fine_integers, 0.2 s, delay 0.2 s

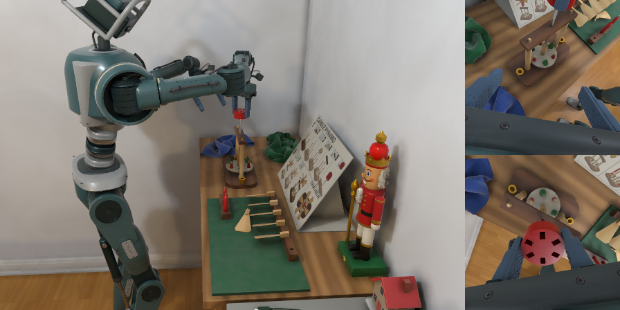R 518 -13 269, 0 1 -100, 39 -92 -1, 53. L 466 153 258, 21 -64 -74, -95 -32 0, 110. Base. Camera -176 -1421 773, 39 83 -40, 91 -42 1
51781,-1328,26905,-30733,-6198,48,5258,46636,15267,25793,20981,-15115,8152,11000,0,0,0

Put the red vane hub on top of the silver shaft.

51837,-1384,25859,-30752,-6203,139,4261,46633,15285,25770,20982,-15114,8147,11000,-10,22,0
